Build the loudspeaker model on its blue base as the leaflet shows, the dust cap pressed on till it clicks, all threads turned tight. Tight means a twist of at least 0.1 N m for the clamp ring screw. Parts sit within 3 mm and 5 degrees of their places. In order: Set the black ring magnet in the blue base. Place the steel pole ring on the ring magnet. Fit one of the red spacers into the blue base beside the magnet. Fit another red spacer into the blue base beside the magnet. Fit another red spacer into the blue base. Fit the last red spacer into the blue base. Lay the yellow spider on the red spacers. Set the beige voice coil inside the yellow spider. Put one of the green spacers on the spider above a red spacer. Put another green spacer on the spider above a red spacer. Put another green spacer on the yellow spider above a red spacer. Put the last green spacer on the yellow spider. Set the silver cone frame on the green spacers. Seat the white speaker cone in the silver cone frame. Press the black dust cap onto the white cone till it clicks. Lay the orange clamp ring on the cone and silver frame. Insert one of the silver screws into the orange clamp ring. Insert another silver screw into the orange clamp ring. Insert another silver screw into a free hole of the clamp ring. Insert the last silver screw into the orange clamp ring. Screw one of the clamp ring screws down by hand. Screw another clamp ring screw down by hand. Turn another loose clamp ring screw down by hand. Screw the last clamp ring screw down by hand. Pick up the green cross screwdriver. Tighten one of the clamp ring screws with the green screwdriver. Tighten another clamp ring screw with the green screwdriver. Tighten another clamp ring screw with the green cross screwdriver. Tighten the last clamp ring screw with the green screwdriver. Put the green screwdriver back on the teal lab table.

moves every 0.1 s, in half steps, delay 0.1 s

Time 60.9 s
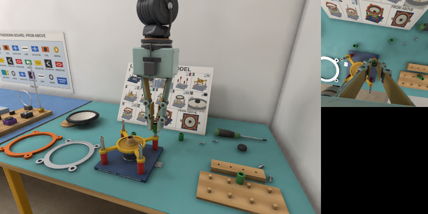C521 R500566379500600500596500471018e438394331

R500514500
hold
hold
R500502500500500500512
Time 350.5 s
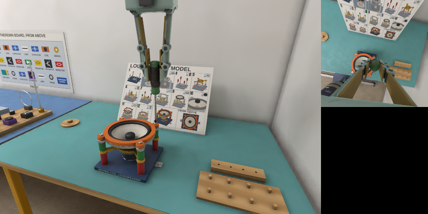C521 R500523378504599509597498475032e414377311

hold
hold
R498504500500526502500
R498504500500550502500
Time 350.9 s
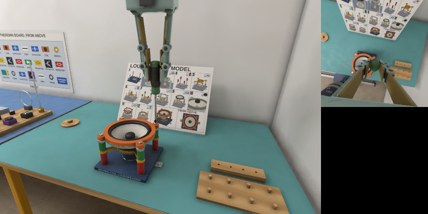C521 R500523378504599509597498475032e415377311

R498504502500560500500
R498504502500556500500
R500504502500536502500
hold
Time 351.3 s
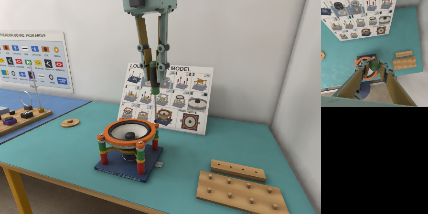C521 R499523378508599506578498437032e413377312

R500504498
hold
R500504500500504500500
R500504500500526500500
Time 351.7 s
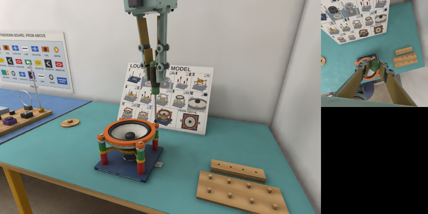C521 R499523378508599507576499435032e413377311

R500504502502548502500
R500504502502558500500
R500504502500556500500
R498504502500538500500
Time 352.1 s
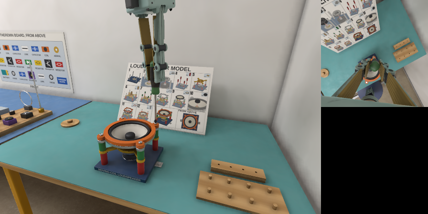C521 R499523378509599505555499416033e412377312

hold
hold
hold
R500502498502494502500
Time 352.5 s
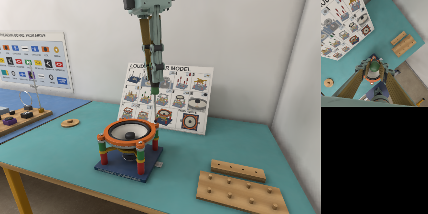C521 R499523378510599503541499409031e412377313

R502500498500488500500
R504488501500490500500
R509476504498498498500
R533480509495508495500
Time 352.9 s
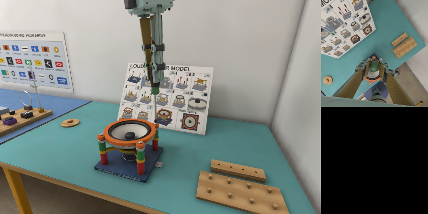C521 R499522378509599504546499411031e412377312

R560496517494516491500
R593524526491522486500
R614540532492528478500
R625552537494530472500
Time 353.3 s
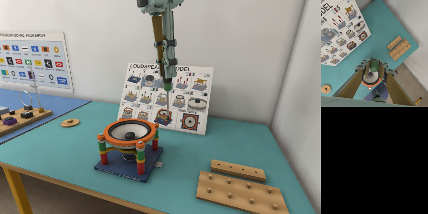C521 R511521381514599498536493407031e419380318

R627554535496530469500
R629554536499528467500
R629554536501526465500
R629554536504524464500
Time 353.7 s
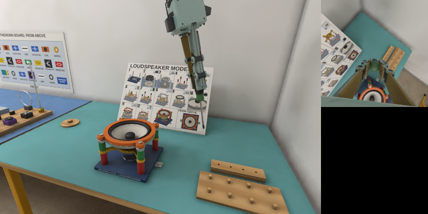C521 R538532389529595489513485402031e435393333

R629554536506524464500
R629552538509522465500
R627552537511520466500
R620552534513516466500
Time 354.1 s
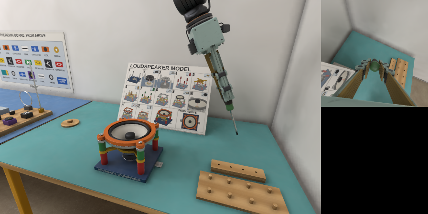C521 R565544397544588485491488401031e449409345

R604552528513512470500
R574542520509508477500
R543534511505504485500
R517518506504500491500
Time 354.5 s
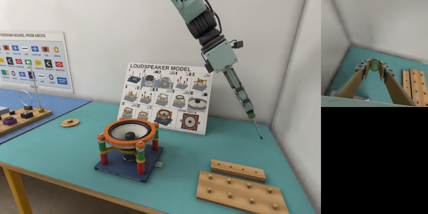C521 R587556404557581485478498403031e462425354

R506510501
R498506500
R494508501502500502500
R485512503502500509500
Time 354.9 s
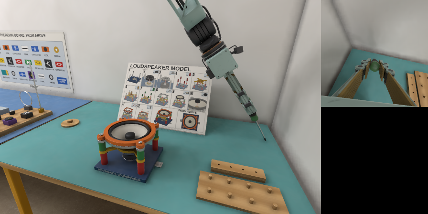C521 R588558404560579487478500402031e462425354

R476520505503500515500
R472528506504500519500
R470532508506500520500
R472534506506500520504
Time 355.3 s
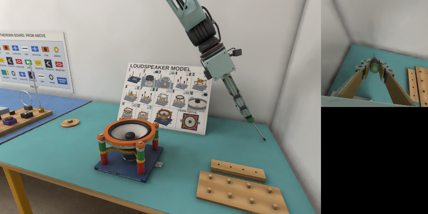C521 R584562405554583488478500402031e462426354

R474536505506500522500
R476538505506500522500
R478540506506500522500
R480540506506500522500
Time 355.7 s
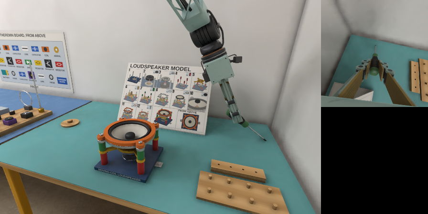C521 R578569406542590490478500403029e465428354

R485544503506500522500
R489544502506498520500
R491542502506498520500
R494538501506500518500
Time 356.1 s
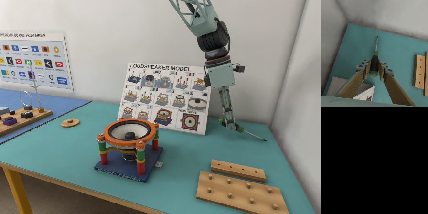C521 R575578407529595493478499402029e470434354

R496534501505500515500
R498524500504500509500
R500518500503500507500
R500508500
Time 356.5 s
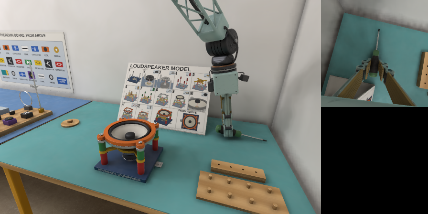C521 R574586408519598496478500402029e476441353

R500504500501500504500
hold
hold
hold
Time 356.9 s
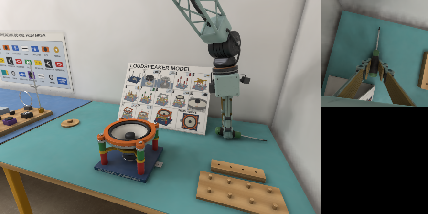C521 R574586408517598496478500402029e477441353

R500502500500500500518
hold
R500500500
hold
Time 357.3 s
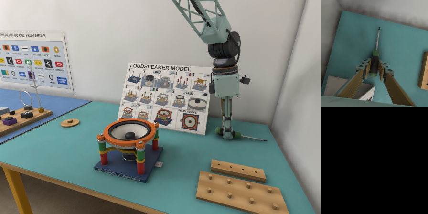C521 R574587408517598496478500402033e477441353

hold
hold
hold
R500492500
R500482500
